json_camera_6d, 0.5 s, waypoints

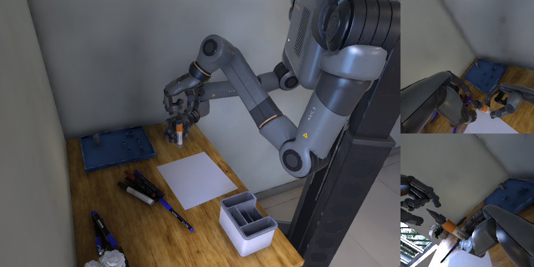R -72 11 936, 16 63 -76, -99 9 -13, 12, tips 16 31 123, 25 59 125, 6 60 124, -14 43 56. L -65 -67 856, -2 82 57, 100 -2 7, 19, tips 16 -22 124, 26 -71 125, 6 -44 75, -13 -40 67. Base. Camera 625, 5 -83 -56
{"right": {"position": [-0.072, 0.011, 0.936], "rotation": [0.014, -0.768, -0.641, -0.987, 0.092, -0.131], "gripper": 0.012, "thumb": [0.016, 0.031, 0.123], "index": [0.025, 0.059, 0.125], "middle": [0.006, 0.060, 0.124], "ring": [-0.014, 0.043, 0.056]}, "left": {"position": [-0.065, -0.067, 0.856], "rotation": [-0.067, -0.573, 0.817, 0.998, -0.023, 0.066], "gripper": 0.019, "thumb": [0.016, -0.022, 0.124], "index": [0.026, -0.071, 0.125], "middle": [0.006, -0.044, 0.075], "ring": [-0.013, -0.040, 0.067]}, "base": [0.000, 0.000, 0.000]}

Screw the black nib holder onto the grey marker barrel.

{"right": {"position": [-0.071, 0.011, 0.936], "rotation": [0.014, -0.767, -0.641, -0.987, 0.092, -0.131], "gripper": 0.000, "thumb": [0.019, 0.048, 0.119], "index": [0.024, 0.049, 0.122], "middle": [0.006, 0.054, 0.122], "ring": [-0.013, 0.043, 0.056]}, "left": {"position": [-0.067, -0.067, 0.856], "rotation": [-0.108, -0.617, 0.779, 0.994, -0.062, 0.089], "gripper": 0.019, "thumb": [0.016, -0.021, 0.123], "index": [0.026, -0.071, 0.125], "middle": [0.006, -0.044, 0.074], "ring": [-0.013, -0.040, 0.067]}, "base": [0.000, 0.000, 0.000]}
